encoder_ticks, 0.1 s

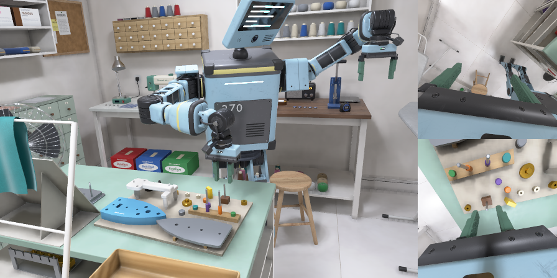R joints 98 29 -89 87 85 -89 86, 517 -144 985, -1 -1 -100, -47 -88 1, 39. L joints 25 118 9 103 122 -103 17, 315 485 1271, 0 0 -100, 0 -100 0, 110. Torso joints 491. Base. Camera 1521 -241 1460, -95 5 -31, 7 100 -5
3166,2380,1038,3040,3019,1038,3030,39,2334,3388,2154,3223,3439,880,2237,110,491,0,0,2048

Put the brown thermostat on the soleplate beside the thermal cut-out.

3163,2378,1037,3039,3014,1043,3030,39,2336,3387,2154,3223,3438,879,2237,110,491,0,0,2048
